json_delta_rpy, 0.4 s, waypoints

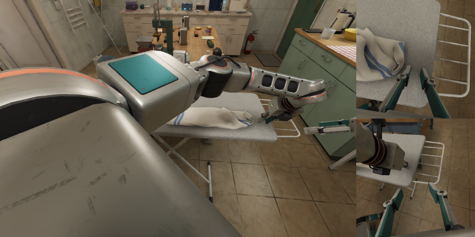R 740 26 1009, 22 61 -77, 94 -34 -1, 72. L 753 199 911, 27 33 -90, 70 -72 -6, 27. Camera 93 63 1430, 46 55 -69, 77 -64 0

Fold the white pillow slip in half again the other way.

{"right": {"position": {"x": -0.1, "y": -0.1, "z": 0.7}}, "left": {"position": {"x": 0.0, "y": 0.0, "z": 10.0}, "rotation": {"roll": -0.2, "pitch": -0.1, "yaw": 0.0}, "grip": 0.21}}
